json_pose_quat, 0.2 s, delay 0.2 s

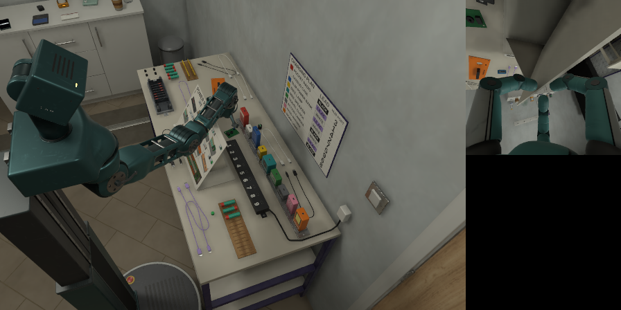R 496 454 260, -44 49 -75, -87 -2 50, 24, tips 0 -20 137, 18 10 136, -18 10 136. Base. Camera 226 -608 1298, 22 60 -77, 95 -33 1
{"arm": {"position": [0.496, 0.454, 0.260], "rotation": [0.003, 0.620, -0.701, -0.354], "gripper": 0.024, "thumb": [0.000, -0.020, 0.137], "index": [0.018, 0.010, 0.136], "middle": [-0.018, 0.010, 0.136]}, "base": [0.000, 0.000, 0.000]}

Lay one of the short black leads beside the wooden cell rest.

{"arm": {"position": [0.510, 0.454, 0.283], "thumb": [0.000, -0.021, 0.137], "middle": [-0.018, 0.011, 0.136]}}
